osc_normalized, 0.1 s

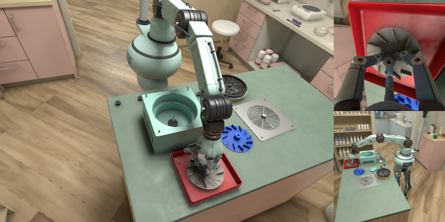R -117 -773 891, -7 -31 -95, 40 86 -31, 21, tips 0 -18 145, 17 9 145, -17 10 146. Base. Camera -414 -1019 1560, 29 61 -74, 93 -35 7

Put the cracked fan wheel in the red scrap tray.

[0.000, 0.001, -0.012, 0.000, 0.000, 0.000, 0.90, 0.000, -0.031, 0.016, 0.044, 0.022, 0.028, -0.047, 0.022, 0.028, 0.000, 0.000, 0.000]
